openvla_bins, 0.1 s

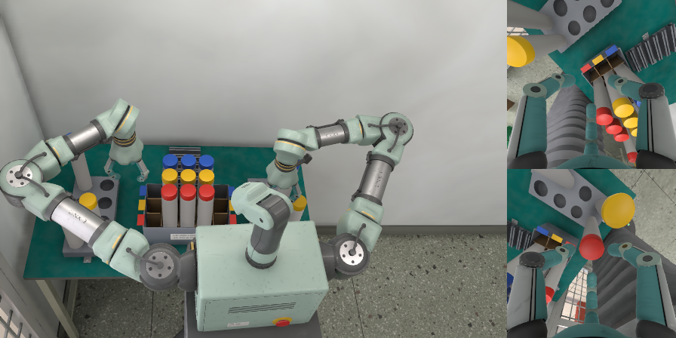R 68 75 1433, -12 59 80, 11 81 -58, 57, tips 0 -36 147, 31 18 146, -31 18 146. L -361 7 1415, -12 58 81, 2 -81 59, 57, tips 0 36 146, 32 -18 147, -32 -19 147. Base. Camera 2264, 12 -59 -80

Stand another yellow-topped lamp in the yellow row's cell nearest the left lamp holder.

128 128 128 128 128 128 102 128 128 128 128 128 128 128 128 128 110 137 119 128 127 126 102 128 128 128 128 128 128 128 128 128 128 128 128
